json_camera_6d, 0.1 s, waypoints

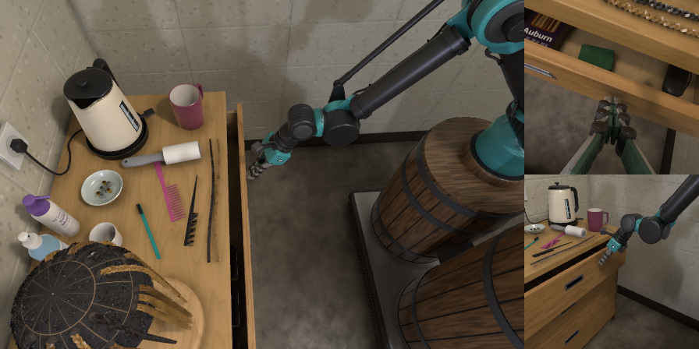R -32 -3 1025, -53 53 66, -24 -84 48, 0. Camera 1021, 1 -49 -87
{"arm": {"position": [-0.032, -0.003, 1.025], "rotation": [-0.813, -0.096, -0.575, -0.241, -0.843, 0.481], "gripper": 0.000}}

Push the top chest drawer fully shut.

{"arm": {"position": [-0.099, -0.001, 1.019], "rotation": [-0.791, -0.114, -0.601, -0.241, -0.845, 0.477], "gripper": 0.000}}
